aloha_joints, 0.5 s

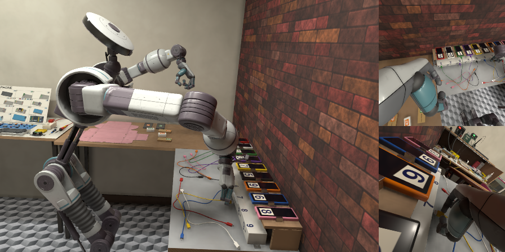R joints 120 28 -126 97 -97 95 -9, 674 -214 20, 0 -5 -100, -20 -98 5, 2, tips 24 42 133, 27 73 136, 9 56 78. L joints 150 99 -98 115 -69 94 -140, 454 483 419, -34 -48 -81, -91 -6 42, 9, tips 24 -37 133, 26 -80 135, 9 -54 93. Torso joints 462. Base. Camera 435 -1366 707, 4 96 -28, 100 -2 6
[2.620, 1.733, -1.707, 2.011, -1.197, 1.643, -2.446, 0.08, 0.024, -0.037, 0.133, 0.026, -0.080, 0.135, 0.009, -0.054, 0.093, 2.091, 0.492, -2.192, 1.697, -1.701, 1.666, -0.154, 0.02, 0.024, 0.042, 0.133, 0.027, 0.073, 0.136, 0.009, 0.056, 0.078, 0.462, 0.000, 0.000, 0.000]

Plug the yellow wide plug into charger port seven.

[2.620, 1.733, -1.707, 2.012, -1.197, 1.644, -2.444, 0.08, 0.024, -0.037, 0.133, 0.025, -0.080, 0.135, 0.009, -0.054, 0.093, 2.104, 0.447, -2.244, 1.723, -1.801, 1.694, -0.144, 0.00, 0.027, 0.066, 0.120, 0.032, 0.050, 0.121, 0.009, 0.056, 0.078, 0.462, 0.000, 0.000, 0.000]
